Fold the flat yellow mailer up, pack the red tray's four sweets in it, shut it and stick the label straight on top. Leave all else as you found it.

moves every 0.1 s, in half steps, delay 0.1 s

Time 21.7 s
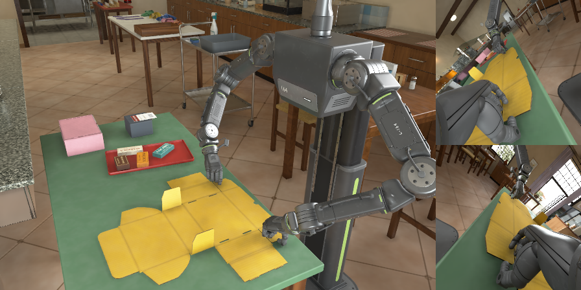C527 R498697555503599487524486404015t513520590i514559592m505537562r492534555l482533550e508617642 L541697476491599510569513429015t514480590i514441591m505463562r492466556l482467550e622619442

R507478492 L496476509
R507468492 L496468509t502498500
R508458489495502498500t502504499 L493458513502500504500
R511450483490502499500t502505498 L492450518506500506500t501495497
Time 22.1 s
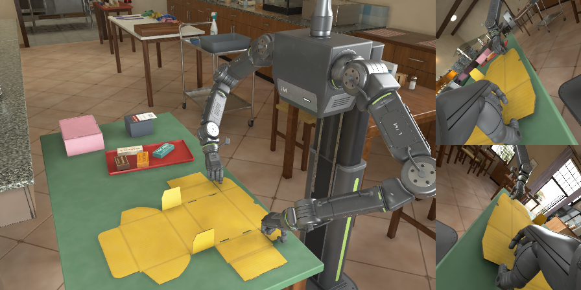C527 R498694554503599487524486404019t514516593i514559592m505537562r492534555l482533550e507616642 L541694477491599510569514429019t514484593i514441591m505463562r492466556l482467550e622618441

R517444473485500497500t502506497 L485444531510500510500t501494497
R524440460481500494500t502508496 L478442544517500514500t502492496
R531446444476500493500t502510496 L470446557521500518500t502491496
R538460432473500492500t502510497 L463460570522500520500t502490497
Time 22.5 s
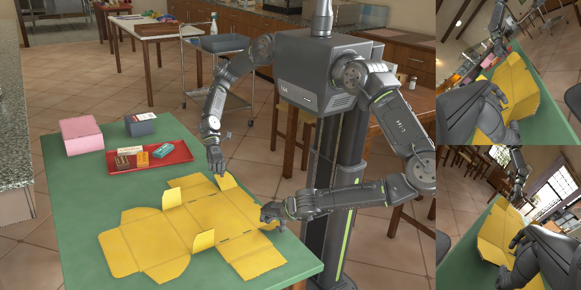C527 R500685551504598480524480405020t513515592i514559592m505537562r492534555l482533550e507613644 L539685481486598514568520429020t513485591i514441591m505463562r492466556l482467550e623615439

R543480424470500491500t502509498e509540475 L458480577522500520500t502492499
R542496423468500492500 L456496578523500522500
R541514424469502494500t501500501 L459514575523498522500
R538526432471502493500t500497502 L465526569523498522500t500502502
